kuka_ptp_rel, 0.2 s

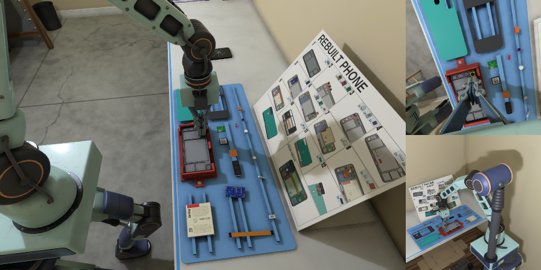R joints -52 22 -28 118 15 44 105, 397 197 41, 0 0 -100, 100 0 0, 0. Torso joints 306. Camera 368 -263 578, 4 63 -78, 99 -11 -3

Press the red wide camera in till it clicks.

PTP_REL {A1 0.82, A2 -1.06, A3 0.28, A4 -0.65, A5 -1.07, A6 1.31, A7 -2.89}
GRIP(13.0)
